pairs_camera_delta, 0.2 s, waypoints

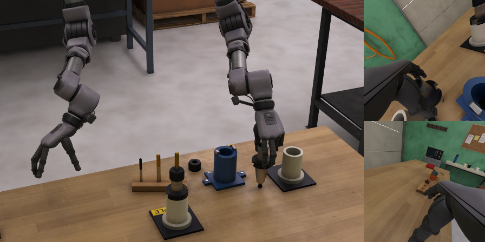R -360 144 1760, 7 99 13, -89 12 -43, 96, tips 15 -12 123, 26 105 124, 5 106 125, -16 106 122, -40 102 103. L 245 104 1845, -1 87 49, -22 -48 85, 74, tips 15 -3 125, 25 -93 126, 5 -92 126, -11 -40 66, -27 -38 59. Camera 1112, 0 -87 -49

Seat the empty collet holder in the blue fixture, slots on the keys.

R: position x=+0 y=+0 z=+0 | L: position x=+0 y=+13 z=+7 rotation rx=-0.1 ry=+0.0 rz=-0.1 grip=-1 thumb thumb_x=+0 thumb_y=+0 thumb_z=-1 index index_x=+0 index_y=+3 index_z=+0 middle middle_x=+0 middle_y=+1 middle_z=+0 ring ring_x=+0 ring_y=+0 ring_z=+1 little little_x=+0 little_y=+0 little_z=+1
